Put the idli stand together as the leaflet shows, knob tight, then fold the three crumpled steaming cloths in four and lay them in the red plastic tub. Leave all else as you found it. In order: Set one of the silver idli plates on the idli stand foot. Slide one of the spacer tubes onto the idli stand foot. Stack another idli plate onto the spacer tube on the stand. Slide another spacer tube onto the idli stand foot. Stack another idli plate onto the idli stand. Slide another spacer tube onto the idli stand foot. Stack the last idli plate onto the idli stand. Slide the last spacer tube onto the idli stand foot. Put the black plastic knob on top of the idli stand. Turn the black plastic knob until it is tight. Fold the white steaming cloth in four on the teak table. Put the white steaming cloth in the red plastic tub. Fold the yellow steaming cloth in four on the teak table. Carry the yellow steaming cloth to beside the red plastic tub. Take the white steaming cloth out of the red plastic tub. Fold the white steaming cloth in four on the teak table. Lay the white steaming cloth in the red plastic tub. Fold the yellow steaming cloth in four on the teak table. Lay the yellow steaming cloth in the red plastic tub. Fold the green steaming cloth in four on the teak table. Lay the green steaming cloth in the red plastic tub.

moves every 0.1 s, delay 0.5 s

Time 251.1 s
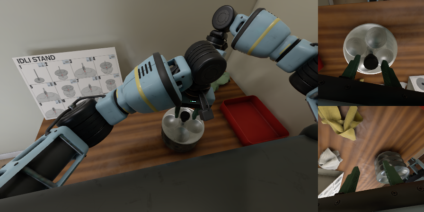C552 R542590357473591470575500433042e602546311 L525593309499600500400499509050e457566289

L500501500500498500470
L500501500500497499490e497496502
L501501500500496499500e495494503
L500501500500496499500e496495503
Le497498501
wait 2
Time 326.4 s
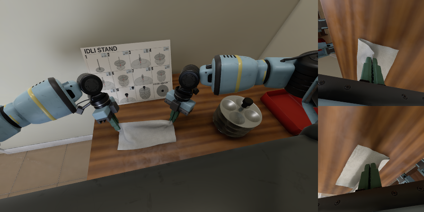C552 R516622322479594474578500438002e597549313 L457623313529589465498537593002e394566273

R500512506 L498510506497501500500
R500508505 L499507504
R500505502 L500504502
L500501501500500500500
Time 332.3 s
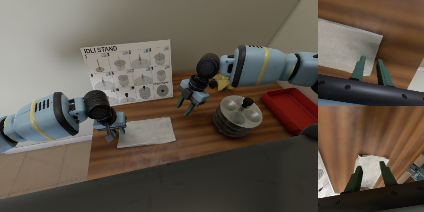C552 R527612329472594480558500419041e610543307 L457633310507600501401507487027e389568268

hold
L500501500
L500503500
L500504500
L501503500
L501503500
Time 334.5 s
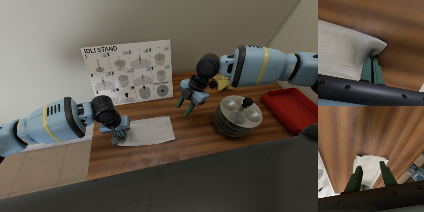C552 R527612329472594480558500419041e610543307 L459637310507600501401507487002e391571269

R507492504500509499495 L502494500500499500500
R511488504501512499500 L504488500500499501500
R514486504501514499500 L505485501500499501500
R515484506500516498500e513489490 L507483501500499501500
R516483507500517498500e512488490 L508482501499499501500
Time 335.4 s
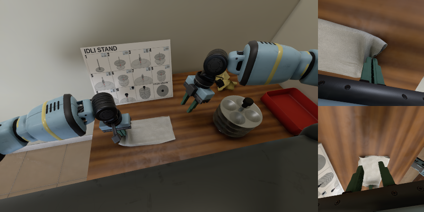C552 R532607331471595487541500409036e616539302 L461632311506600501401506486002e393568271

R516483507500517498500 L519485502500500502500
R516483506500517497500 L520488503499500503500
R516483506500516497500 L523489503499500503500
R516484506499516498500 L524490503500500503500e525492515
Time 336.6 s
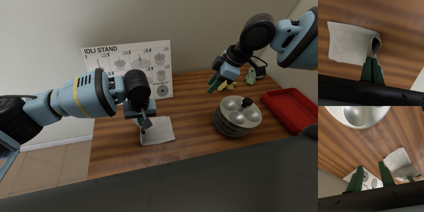C552 R553585340479598507466499406036e628530291 L487614314495600499401495485002e419561288

R504495502500506499500 L521514502500501503500
R504496501500504499500 L520516503500500503500
R503497501500503500500 L519518502500500503500
R502498501500503500500 L517520502500500503500
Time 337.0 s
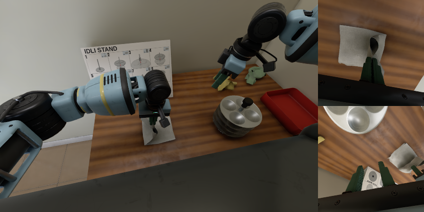C552 R556581341483598509454500411036e629529290 L497617316489599498402489485002e433562291

R502498501 L513519502500500502500
R501499501499501500500 L511517501500500502500
R501499500499501500500 L508513501
R501500500500501500500 L505511500500500501500e509501499
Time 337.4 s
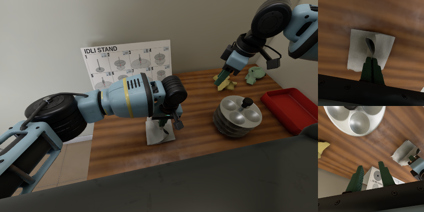C552 R559579342485598509446500416036e629528290 L507624317484599497403484485002e445564291

L502506500
hold
hold
hold
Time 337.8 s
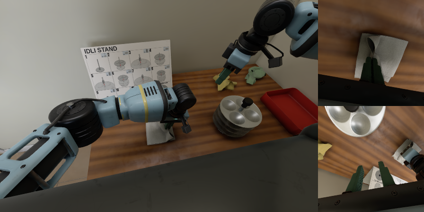C552 R559578342485598509444499417036e629528290 L512632317480598497403480485002e454567289

R500500500 L502501501500500500510
L506501501500500500524
L508502501
L507502501
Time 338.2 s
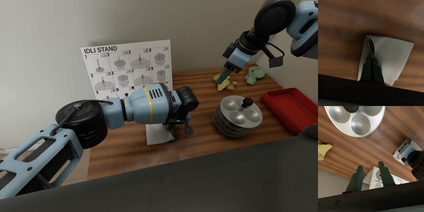C552 R559578342485598510444499417036e629528289 L513634317480598497403479485002e455567289

hold
L501500500
hold
hold
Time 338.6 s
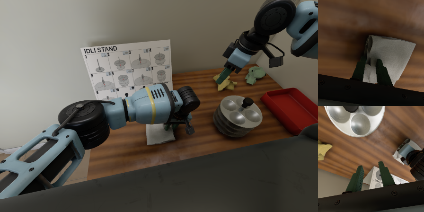C552 R559578342485598510444499417036e629528289 L515634318480598497403479485026e457567288

L502491501500501499500
L504481501500501497500
L502475500501502495500
L496473500501504494500
L485473499500506492500
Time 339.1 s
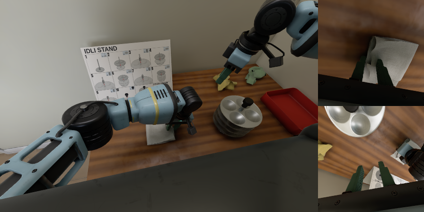C552 R559578342485598510444499417036e629528289 L516635318480598497403479485026e459567288

L475475498500508490500
R499500499500502499500 L470477498501509491500e450492502
R497501498499504499500 L468479497501510493500e453490499
R493504496499507499500 L468482496502512496500
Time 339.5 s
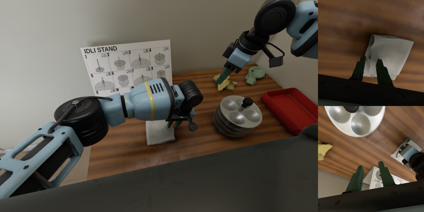C552 R559578342485598510444499417036e629528289 L517625318486599499402486488026e453563290

R487508492498509498500 L466484495503513498500
R480510488498510498500 L465485494504513499500
R475512486498511498497e487495513 L464486495504513500500
R472515484498511498500e483495516 L464487494504513500500
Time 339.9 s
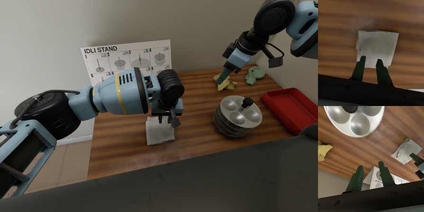C552 R559578342486599510441499419036e629528290 L504614317499600501400499502026e432560291

R472516484498511498500e480499518 L465488494503513500500
R473519484497511498500e480501518 L466490494503513499500
R475518487498511499500e478500517 L468491495504513499500
R476520488497512500500 L469492495504512499500
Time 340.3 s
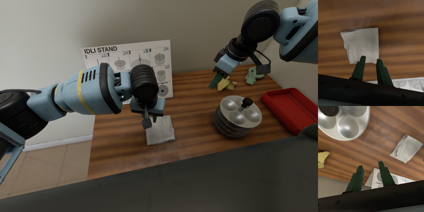C552 R551583337490599509429499429033e624527295 L489607315503600508402501522026e414557287

R478522489497513501500 L472492495503511498500
R479525490497513501500 L473494495502510498500
R479527490497513501497 L473494495502510498500
R479531490496514501497 L474495495503510498500
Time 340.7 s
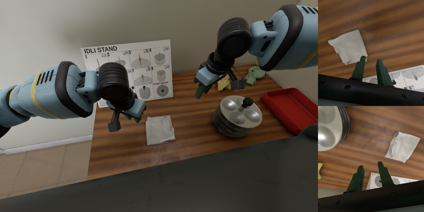C552 R539590330495600507418500442033e615526302 L474603312506599513409500541026e398554280

R480532490496514501500 L475495495503510498500e476494476
R483530491497512501500 L478496495502510499500e480494478
R486527492498510501500 L482497496502508499503e484496481
R488523494499508501500 L487499497502506499500
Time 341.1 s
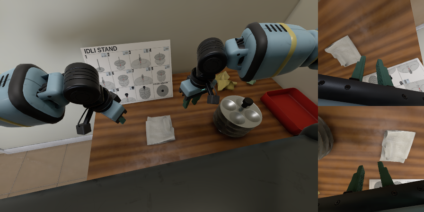C552 R529601326495600503408497460030e607531308 L461599310512598516417501556026e385552270

R492517496499506501500 L491500498501504499500
R495508499e495501502 L495499499
L498500500500501500500
R500499500
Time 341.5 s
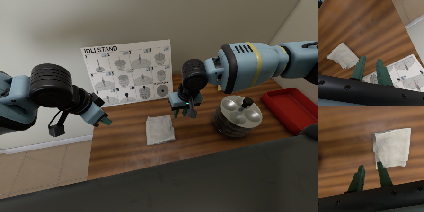C552 R521614321494600499403494478030e599538313 L452598307516597518426500567029e376550260

hold
hold
R500500500
hold
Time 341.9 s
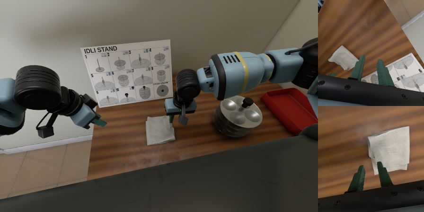C552 R519619320493600499402493484030e596540314 L449597307518597518429500570029e374550257

hold
R498500497500496500500
R495500494500492499500
R492500492501488499500
R491500490501485499500
R491501489501484499500
R491501490502484499500
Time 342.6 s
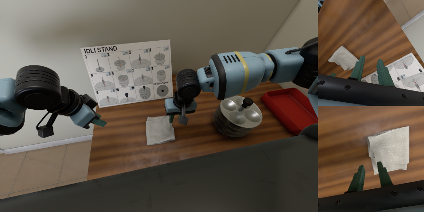C552 R519619320493600499402493483030e596540314 L449597307518597518429500570029e374550257

R492501490502483499500
R492501490501483499500
R492501491501483499500e489497503
R492501491501483499500e489496503
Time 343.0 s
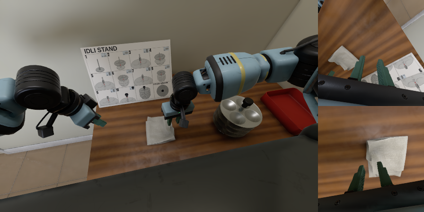C552 R516619316495600499407495464030e592540315 L449597307518597518429500570029e374550257

R493501492501483499500e490498503
R494502492501483499500e490499502
R494502493502483499500e490499502
R494502493502483500500e490499502
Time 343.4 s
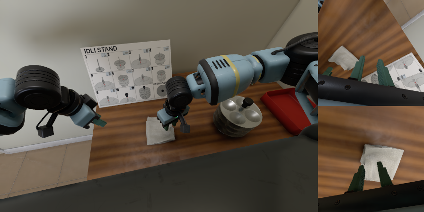C552 R512619312496600500419497441030e587539317 L449597307518597518429500570029e374550257

R495504493501483499500
R494502495501483499500
R495502495501483499500
R496504495501483499500
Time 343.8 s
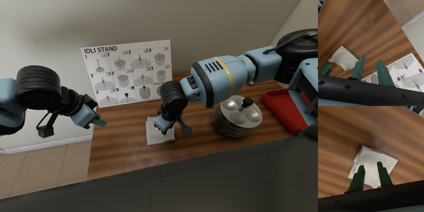C552 R509620308498600501438500422030e582539318 L449598307518597518429500570029e374550257

R496504496501483499500
R497504497502483499500
R498504497502483499500
R498504497501483499500e493498500
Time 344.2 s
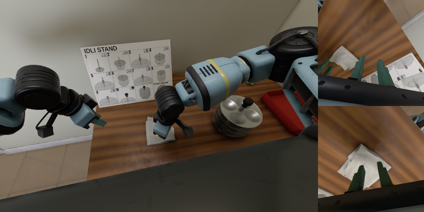C552 R507621305498600503460502408030e578538319 L449597307518597518429500570029e374550257

R498505498501483500500e494497500
R498505500501484500500
R500507499501485499500
R499508500501488499500
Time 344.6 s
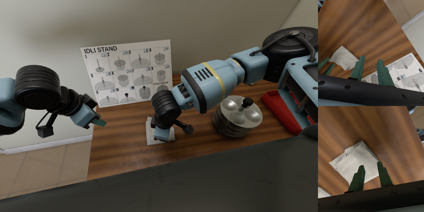C552 R505623304499600505486505401030e575539319 L449597307518597518429500570029e374550257

R500514500501494500500
R500519500
R500518500500500500500
R500514500
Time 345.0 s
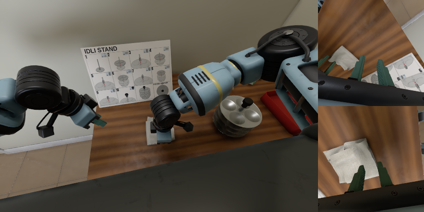C552 R504625303499600506511506401030e573538319 L449598307518597518429500570029e374550257

hold
R500502499
R500500500
hold
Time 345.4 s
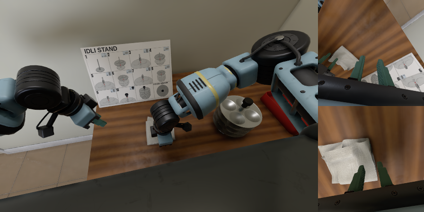C552 R504632303498600507520507402030e572543319 L449598307518597518429500570029e374550257

hold
R500501500
R500502500
R500503500
